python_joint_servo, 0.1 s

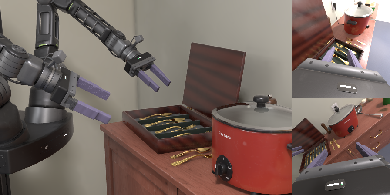R joints 9 -21 -18 138 52 35 96, 460 -253 226, 73 45 -52, 34 -89 -30, 110. L joints 0 -14 -8 141 66 10 64, 505 199 197, 76 -30 -58, -50 -84 -21, 49. Torso joints 539. Camera 876 -1301 498, -27 94 -22, 96 27 -3
right.servo_j([0.149, -0.371, -0.306, 2.410, 0.913, 0.617, 1.673])
right.gripper.move(0.110)
left.servo_j([-0.007, -0.241, -0.143, 2.463, 1.160, 0.178, 1.115])
left.gripper.move(0.049)
torso.move(0.539)

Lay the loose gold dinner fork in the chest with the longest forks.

right.servo_j([0.149, -0.371, -0.307, 2.410, 0.914, 0.618, 1.672])
left.servo_j([-0.124, -0.223, -0.194, 2.474, 1.326, 0.077, 1.022])
left.gripper.move(0.032)
